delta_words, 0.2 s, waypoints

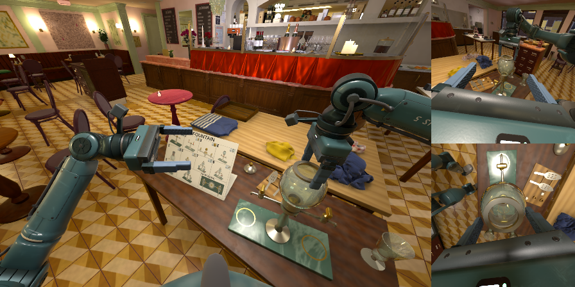R 258 295 283, 0 100 0, 26 0 97, 92. L -70 215 285, 99 7 9, 9 11 -99, 110. Base. Head 0 36. Camera 1440, 0 59 81, 100 0 0

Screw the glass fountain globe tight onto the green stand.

R right 0 ccw 28 L right 0 B500500500
